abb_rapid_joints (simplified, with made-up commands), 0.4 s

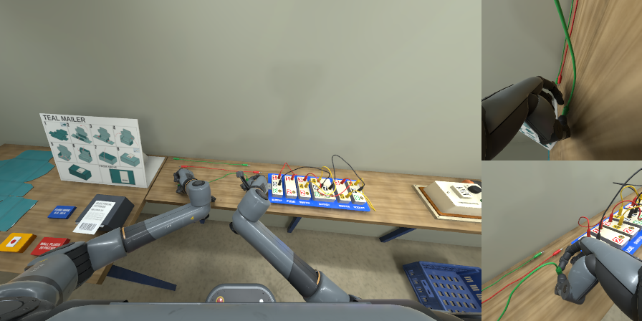R joints 0 12 -48 110 -34 -75 127, 514 -30 61, 53 48 -70, 54 -83 -16, 0, tips 17 32 108, 24 53 110, 6 45 63, -14 43 56. L joints 21 42 -60 98 -22 -92 57, 537 281 11, 6 73 -68, -98 -9 -18, 11, tips 17 -27 108, 26 -65 109, 6 -44 75, -13 -40 67. Torso joints 719. Base. Head 0 48. Camera 129 0 622, 67 0 -74, 0 -100 0
T_ROB_R: MoveAbsJ [0.3,12.1,-47.6,110.0,-33.7,-75.1,127.5], v10, fine, tool0;
T_ROB_R: g_MoveTo 0.2;
T_ROB_R: Set_thumb [16.7,32.1,108.0];
T_ROB_R: Set_index [24.4,52.6,109.8];
T_ROB_R: Set_middle [5.6,45.1,63.2];
T_ROB_R: Set_ring [-13.6,42.9,56.5];
T_ROB_L: MoveAbsJ [20.8,41.7,-59.7,97.8,-22.5,-91.7,57.4], v10, fine, tool0;
T_ROB_L: g_MoveTo 10.8;
T_ROB_L: Set_thumb [17.2,-27.5,107.6];
T_ROB_L: Set_index [25.7,-65.4,108.6];
T_ROB_L: Set_middle [5.6,-44.0,74.6];
T_ROB_L: Set_ring [-13.1,-40.5,66.8];
Set_torso [719.1];
Set_base [0.0,0.0,0.0];
Set_head [-0.1,47.9];

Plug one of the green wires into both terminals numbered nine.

T_ROB_R: g_MoveTo 0.0;
T_ROB_R: Set_thumb [20.7,45.4,101.0];
T_ROB_R: Set_index [23.4,39.7,100.6];
T_ROB_R: Set_middle [5.6,44.8,62.7];
T_ROB_R: Set_ring [-13.6,42.9,56.6];
T_ROB_L: MoveAbsJ [20.7,41.3,-59.9,96.8,-22.8,-91.1,58.0], v20, fine, tool0;
T_ROB_L: g_MoveTo 10.6;
T_ROB_L: Set_thumb [17.3,-28.0,107.7];
T_ROB_L: Set_index [25.6,-65.5,108.6];
T_ROB_L: Set_middle [5.6,-43.5,74.2];
T_ROB_L: Set_ring [-13.2,-40.4,66.9];
